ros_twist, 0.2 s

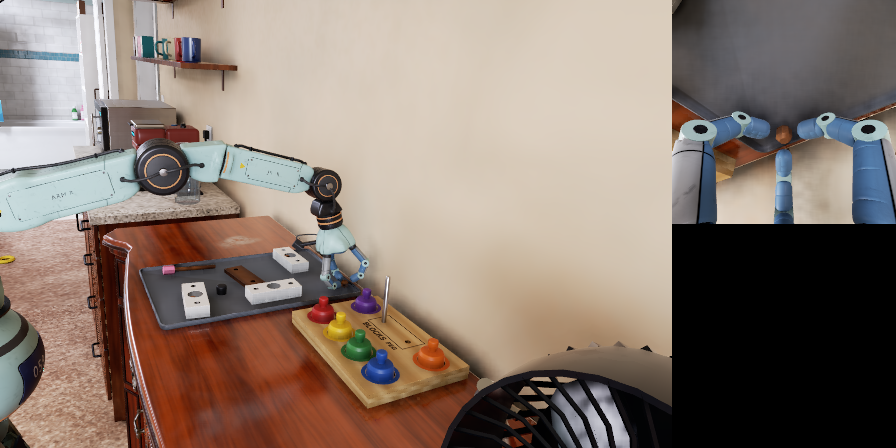R 755 38 976, 26 -8 -96, 77 61 16, 32, tips 0 -25 133, 20 12 133, -21 12 132. Base. Camera 381 -1034 1480, 29 91 -30, 96 -29 6

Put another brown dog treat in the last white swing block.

twist: {linear: {x: -0.001, y: -0.001, z: -0.015}, angular: {x: 0.00, y: 0.00, z: 0.00}}
gripper: {position: 0.032}
thumb: {thumb_x: 0.000, thumb_y: 0.000, thumb_z: 0.000}
index: {index_x: 0.000, index_y: 0.000, index_z: 0.000}
middle: {middle_x: 0.000, middle_y: 0.000, middle_z: 0.000}
cmd_vel: {linear: {x: 0.000, y: 0.000}, angular: {z: 0.00}}
